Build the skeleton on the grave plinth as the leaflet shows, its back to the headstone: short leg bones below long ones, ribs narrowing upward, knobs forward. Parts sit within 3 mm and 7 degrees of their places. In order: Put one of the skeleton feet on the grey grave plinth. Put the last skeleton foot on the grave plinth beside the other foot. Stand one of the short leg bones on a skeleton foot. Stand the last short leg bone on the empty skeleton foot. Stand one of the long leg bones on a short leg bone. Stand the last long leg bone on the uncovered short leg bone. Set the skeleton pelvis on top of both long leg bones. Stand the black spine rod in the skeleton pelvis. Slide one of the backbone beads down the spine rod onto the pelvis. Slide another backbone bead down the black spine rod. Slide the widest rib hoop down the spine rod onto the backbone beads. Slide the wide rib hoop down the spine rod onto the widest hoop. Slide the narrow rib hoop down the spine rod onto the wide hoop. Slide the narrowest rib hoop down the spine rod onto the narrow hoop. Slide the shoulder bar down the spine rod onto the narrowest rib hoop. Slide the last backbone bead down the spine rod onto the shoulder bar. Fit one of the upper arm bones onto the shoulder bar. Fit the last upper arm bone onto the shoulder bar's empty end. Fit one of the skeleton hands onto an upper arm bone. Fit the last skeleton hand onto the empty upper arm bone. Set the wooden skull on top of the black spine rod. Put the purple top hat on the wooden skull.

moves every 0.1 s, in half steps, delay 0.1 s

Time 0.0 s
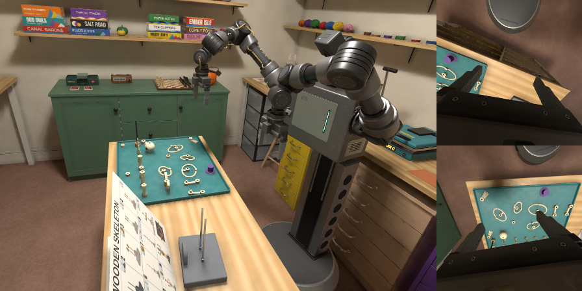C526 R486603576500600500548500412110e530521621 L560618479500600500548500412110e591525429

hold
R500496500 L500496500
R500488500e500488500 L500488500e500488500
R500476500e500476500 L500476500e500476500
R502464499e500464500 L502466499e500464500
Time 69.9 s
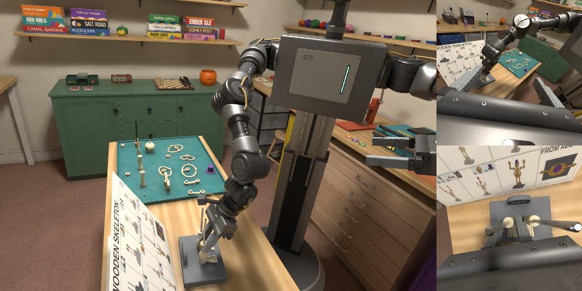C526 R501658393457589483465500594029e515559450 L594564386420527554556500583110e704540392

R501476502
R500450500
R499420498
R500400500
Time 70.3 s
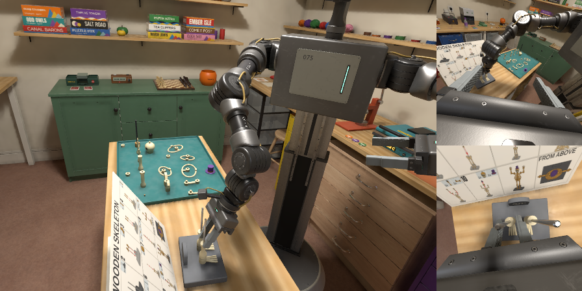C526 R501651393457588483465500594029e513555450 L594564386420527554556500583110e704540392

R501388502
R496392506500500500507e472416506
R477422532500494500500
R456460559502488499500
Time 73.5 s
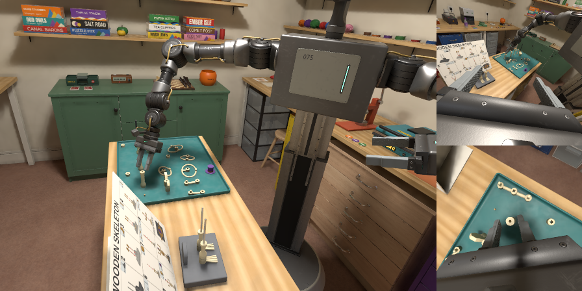C526 R431655491479588458411501545036e456545559 L594564386420528554556500583110e704540392

hold
R500518500501498502500
R500536500
R501540502
R500530500
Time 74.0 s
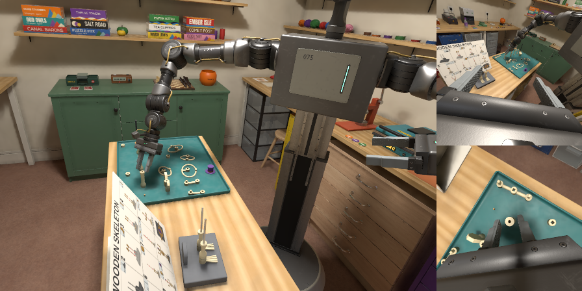C526 R431659491479588458410500544036e456547557 L594564386420528554556500583110e704540392

R500514500
hold
R500498500
R500500500500500500475
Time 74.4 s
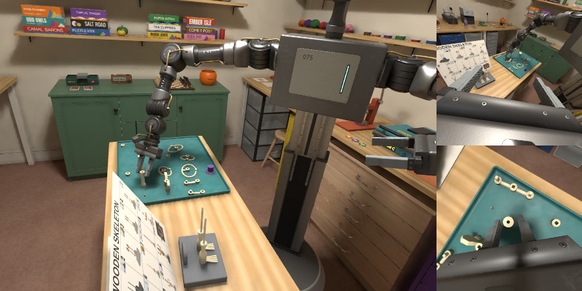C526 R431663491479588458410500544036e456549554 L594564386420528554556500583110e704540392

hold
hold
hold
hold
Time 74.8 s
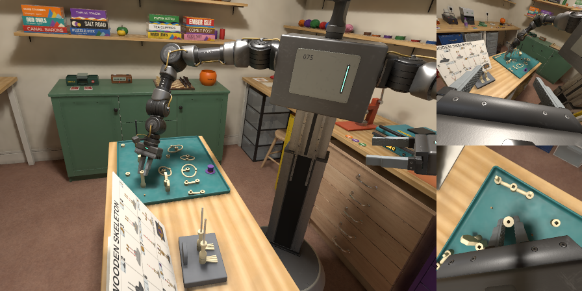C526 R431663491479588458410500544020e456549554 L594564386420528554556500583110e704540392

hold
R500474500
R501450497
R510444489
R522452477
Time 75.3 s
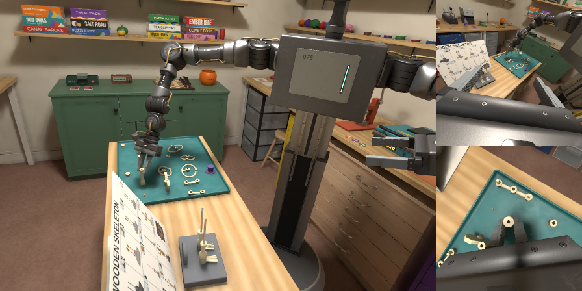C526 R431658491479588458410500545020e456546557 L594564386420528554556499583110e704540392

R539456454500502500500
R554458434
R564456423500502500500
R564456423500502500500
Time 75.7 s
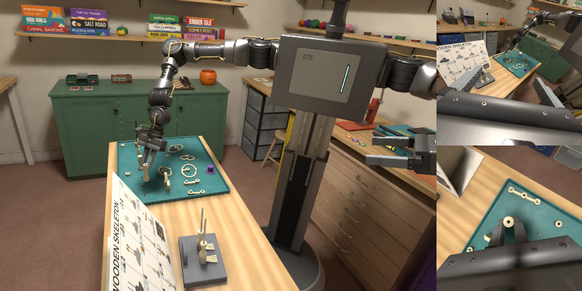C526 R438648482479588458411500545020e456544557 L594564387420528554556500583110e704540392

R567454424500502500500
R567454424500504500500
R564454423
R564456423
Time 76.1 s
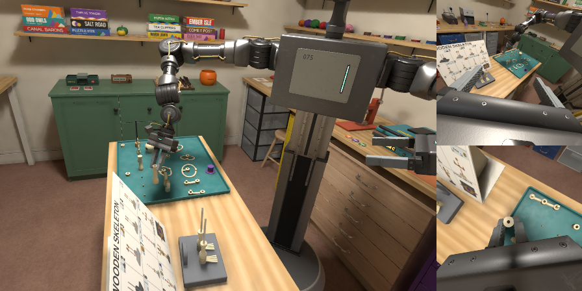C526 R451639467477588458412500547020e454543547 L594564386420528554556500583110e704540392

R566454422500502500500
R567454424500504500500
R565456425e509476393
R564454423502502499500
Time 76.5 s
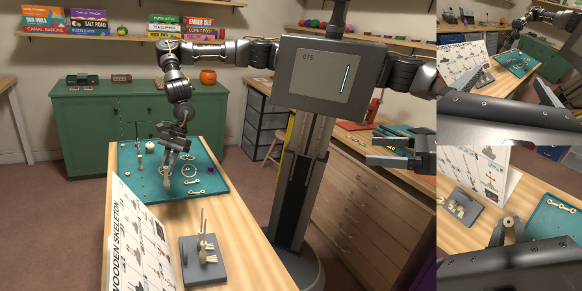C526 R465629451477588458413500549020e453541529 L594564386420528554556500583110e704540392

R565454425502502499500
R565454425500504500500
R565456425
R565456425500502500500
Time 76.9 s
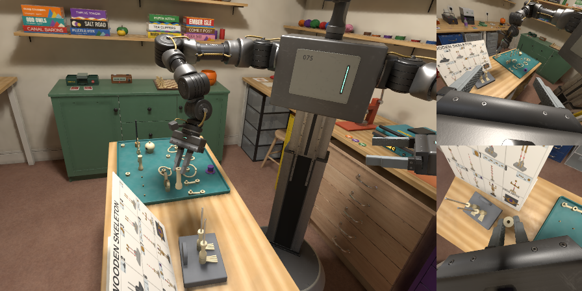C526 R478620435476588459414500550020e458535507 L594564386420528554556500583110e704540392

R565454425500502500500e551458398
R564458427e554464405
R557468432500502500500e551478420
R549486443500504500500e548490432
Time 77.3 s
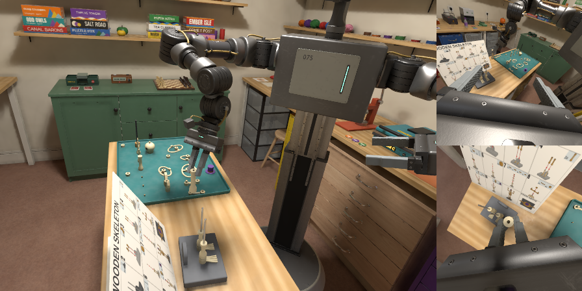C526 R491611419476588460414500552020e467528486 L594564386420528554556500583110e704540392

R530504464
R513516485
R504516498
R500508500
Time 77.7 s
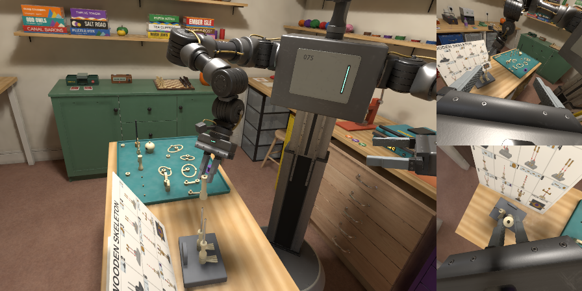C526 R499611411475588460415500553020e474528477 L594564386420527554556500583110e704540392

hold
hold
hold
R501502482
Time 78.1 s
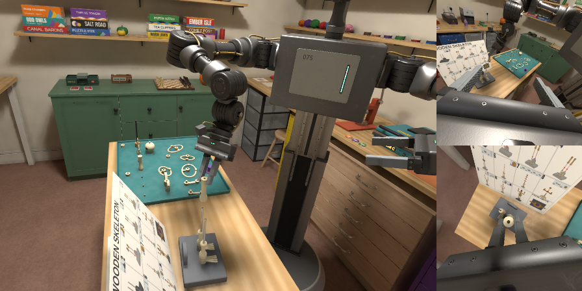C526 R499612411475588460415500553020e474528476 L594564386420528554556500583110e704540392

R498506466
R499512468
R500516480
R500516491
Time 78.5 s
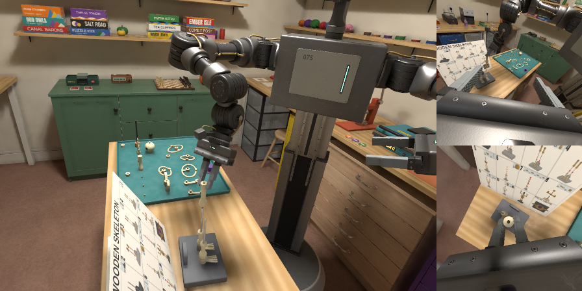C526 R499613406475588460415500553020e477530474 L594564386420528554556500583110e704540392

R499514498
R499510503
hold
hold
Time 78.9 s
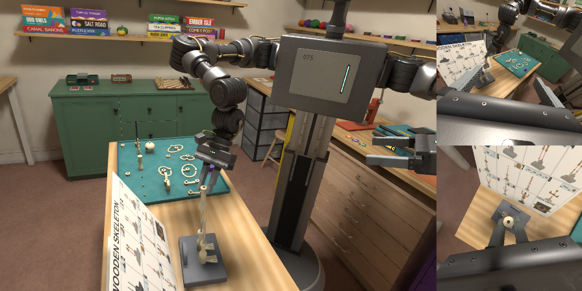C526 R499616405475588460415500553020e477532473 L594564387420528554556500583110e704540392

hold
hold
hold
hold
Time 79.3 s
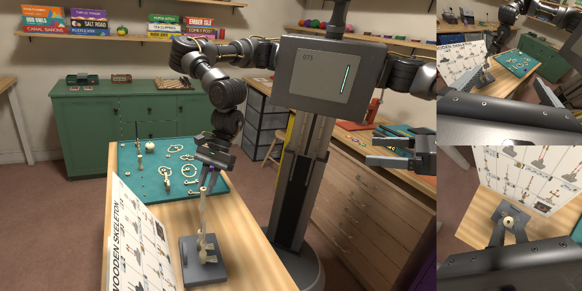C526 R499616405475588460415500553020e477532473 L594564386420528554556500583110e704540392

hold
hold
R501520502
R501544502
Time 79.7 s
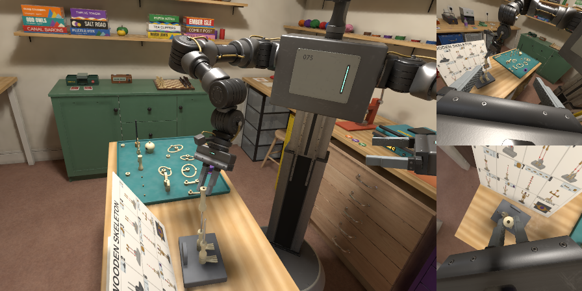C526 R499616405475588460415500553020e477532473 L594564386420528554556500583110e704540392

R500568500
R498578501
R500574500
R501560502
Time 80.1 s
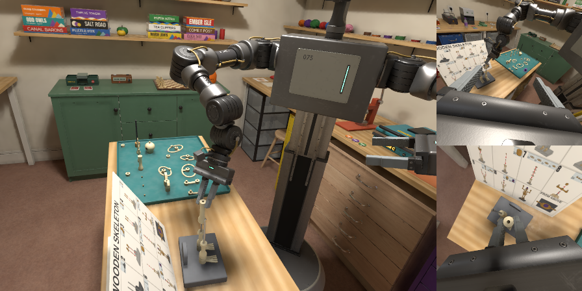C526 R499630405475588460415500553020e478540473 L594564386420528554556500583110e704540392

R500542500
R500524500
R500512500
hold
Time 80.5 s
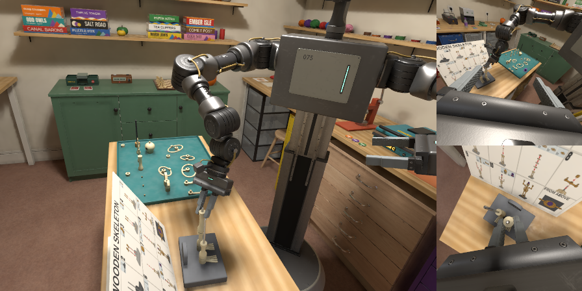C526 R499638405475588460415500553020e479547472 L594564386420528554556500583110e704540392

hold
R500500500500500500510
R500500500500500500509
hold
hold
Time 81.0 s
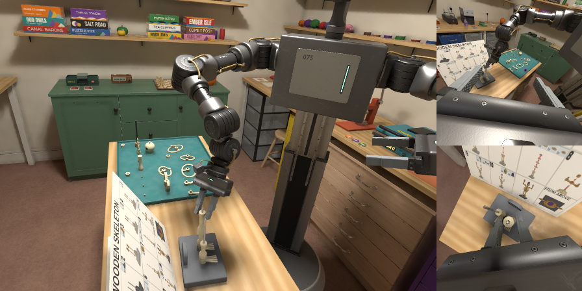C526 R499638405475588460415500553030e479547472 L594564386420528554556500583110e704540392

R502496504
R505480511
R509460520e489468505
R503446540500504500500e482460515
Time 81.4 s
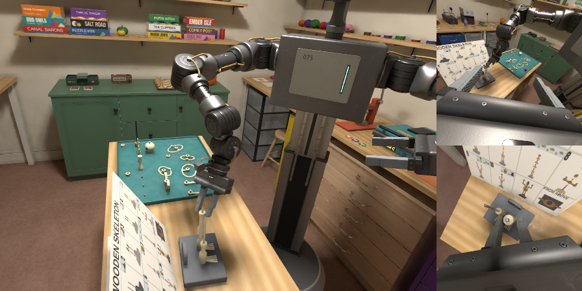C526 R499636406475588460415500553029e478547473 L594564386420528554556500583110e704540392

R491448563500510500500e472458526
R467472578500518500500
R443500587502526499500
R431516590502528499500
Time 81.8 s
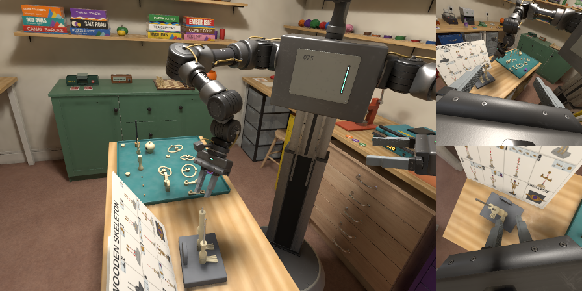C526 R496628419471588462420500560029e473539478 L594564386420527554556500583110e704540392

R429520591500528500507
R432520592500528500500
R433520594502528499500
R434518591502528499500e469504571
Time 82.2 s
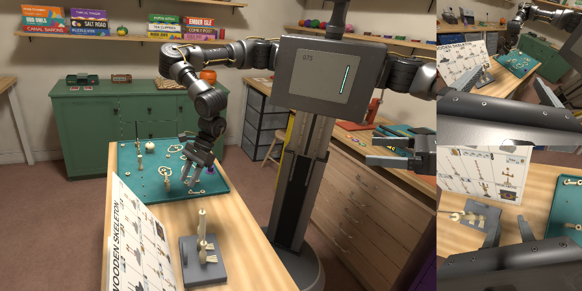C526 R481632438465588469434501575036e464541492 L594564386420528554556500583110e704540392

R435518589500528500500e471502572
R433518590500528500500e475504577
R432520592500528500500e478506582
R433518594500528500500
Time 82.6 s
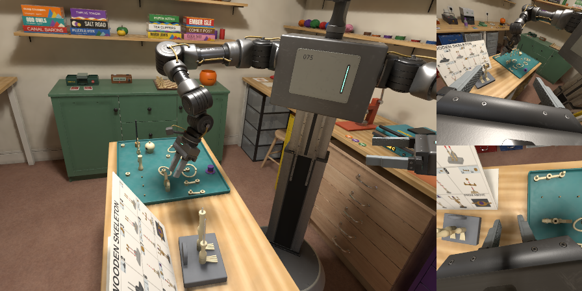C526 R468635457460588476450501587036e458542507 L594564386420527554556500583110e704540392

R434516591500528500500
R436516591501528502500
R436518591501528502500
R436518591500528500500
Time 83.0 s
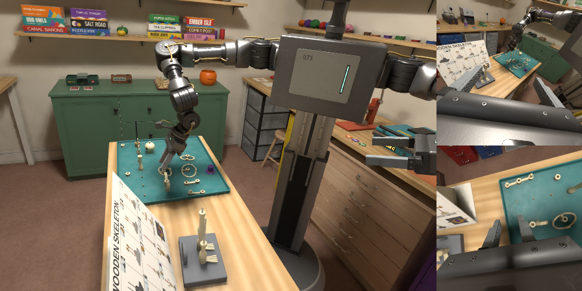C526 R454639476455588485469500595036e454543526 L594564386420528554556500583110e704540392

R436518591500528500500
R434518591500526500500
R436518591500526500500e505494574
R436516592500528500500e508492567
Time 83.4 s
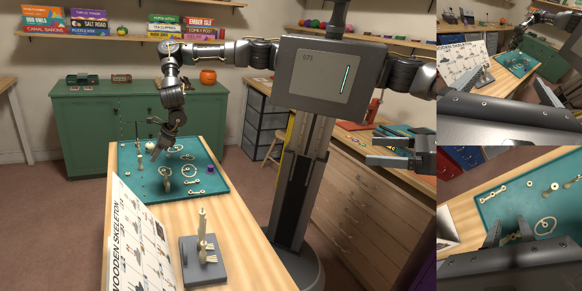C526 R440643495453588494488500599036e454544544 L594564386420528554556500583110e704540392

R437516590500528500500e509494559
R436516591500528500500e511496554
R438520587500526500500
R447526577500522500500
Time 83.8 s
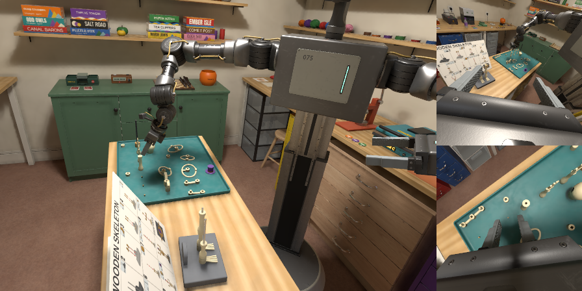C526 R427647514453588504509500600036e456543556 L594564386420528554556500583110e704540392

R459532560500518500500
R476532535
R489528514500504500500
R497518503
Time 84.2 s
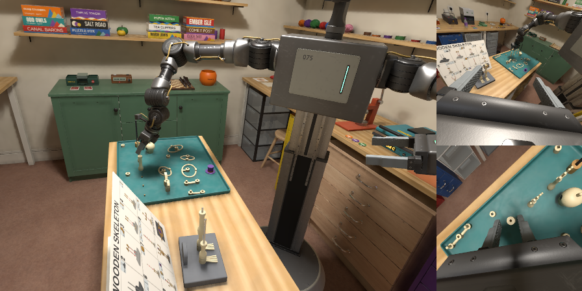C526 R419653524454589509519500598036e457544560 L594564386420528554556500583110e704540392

R500508500
hold
hold
hold
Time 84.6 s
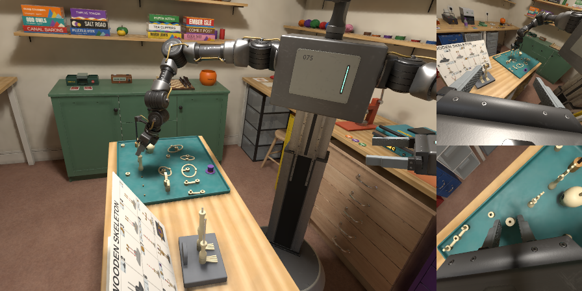C526 R419655525454589509519500598036e456545559 L594564386420528554556500583110e704540392

hold
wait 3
R502502499
hold
R500500500
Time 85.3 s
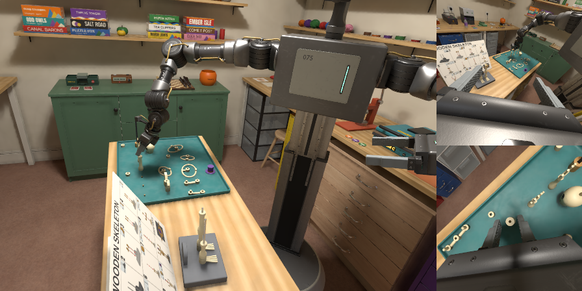C526 R419655524454589509519500598036e456545559 L594564386420528554556500583110e704540392

hold
hold
R500518500501502502500
R500536500
R500538500
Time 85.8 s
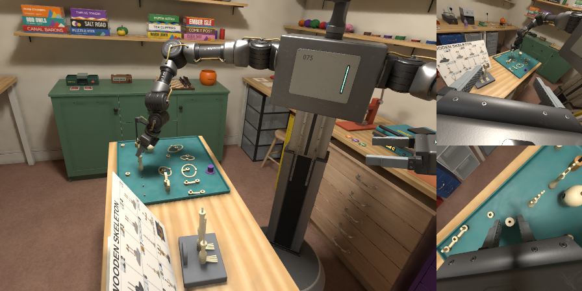C526 R419658524454588509520500598036e456545558 L594564386420528554556500583110e704540392

R500528500
R501516502
hold
hold
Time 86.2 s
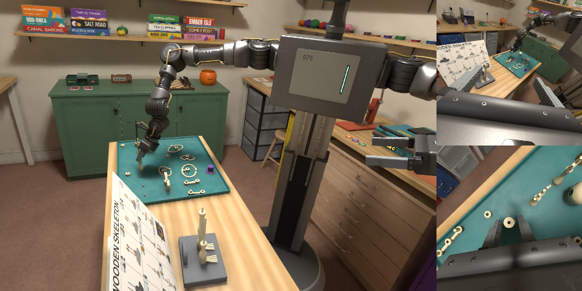C526 R419663524454588510520500598036e456549554 L594564386420528554556500583110e704540392

R500498500500500500475
hold
R500500500
hold
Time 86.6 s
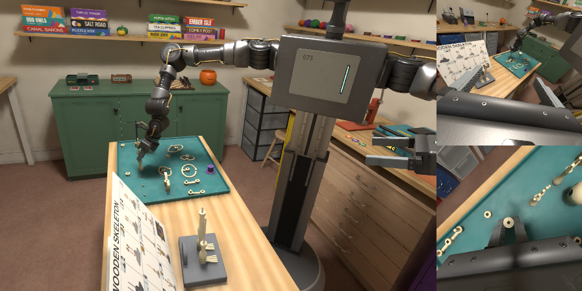C526 R419662524454588510520500598020e456549554 L594564386420528554556500583110e704540392

hold
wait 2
R500476500
R501452497
R509444485500496500500
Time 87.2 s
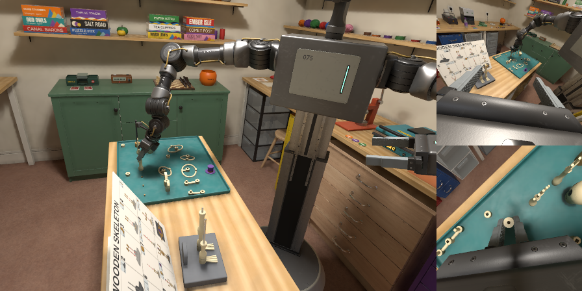C526 R419661524454588510520500598020e456548555 L594564386420528554556500583110e704540392

R522454470500490500500
R536464444500482500500
R549466419500474500500e491488475
R556466406500470500500
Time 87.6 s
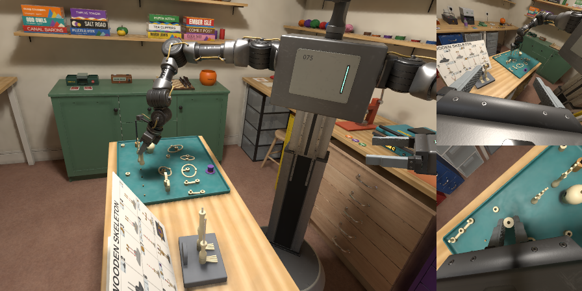C526 R423651519453588506513500599020e456544558 L594564387420528554556500583110e704540392

R558464406500470500500
R561466407500468500500
R561466407500468500500
R560466409500470500500
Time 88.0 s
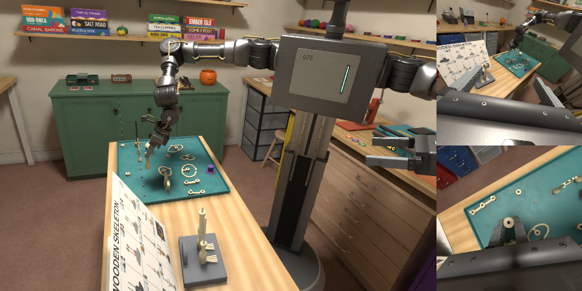C526 R436644499453588495491500600020e454543550 L594564386420528554556500583110e704540392

R561464407500470500500
R561464407500470500500e497488425
R561464407500468500500e500482421
R562466408502468499500
